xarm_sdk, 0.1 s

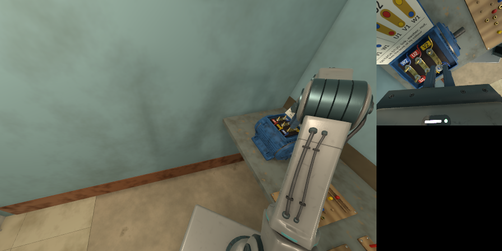R 647 -99 237, 0 0 -100, -99 -10 0, 16. Base. Camera -2 181 749, 64 26 -73, 38 -92 0
arm.set_servo_cartesian([646.8, -99.2, 236.6, 179.9, -0.3, -84.1])
arm.set_gripper_position(123)
base.move(0.0, 0.0, 0.0)

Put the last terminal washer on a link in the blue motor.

arm.set_servo_cartesian([647.8, -97.9, 233.5, 179.8, -0.3, -83.5])
arm.set_gripper_position(1)
